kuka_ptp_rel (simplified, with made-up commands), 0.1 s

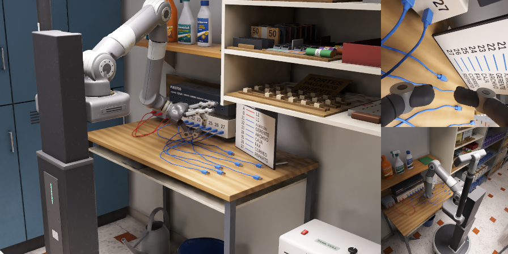R joints -7 55 13 127 87 -83 38, 575 -44 906, 60 -63 -49, 9 -56 82, 23, tips 0 -24 157, 30 124 157, 0 22 160, -30 125 157. Torso joints 851. Camera -931 -1673 1544, 63 72 -27, 75 -66 0

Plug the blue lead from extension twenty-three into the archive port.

PTP_REL {A1 1.70, A2 -0.36, A3 0.35, A4 -1.98, A5 3.56, A6 2.19, A7 1.78}
GRIP(22.4)
